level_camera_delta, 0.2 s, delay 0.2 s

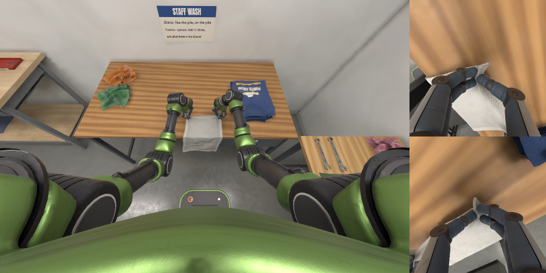R 98 786 560, 0 100 0, 84 0 -55, 0, tips 0 -9 143, 12 7 144, -12 10 145. L -113 785 560, 0 100 -1, 54 1 84, 0, tips 0 6 141, 12 -8 145, -12 -8 145. Base. Head 0 63. Camera 1663, 0 89 45, 100 0 0

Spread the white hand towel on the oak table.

R500501529500498500499t500518491i500486493m500484493 L500501529501499500500t500485492i500514494m500514493 B500500500
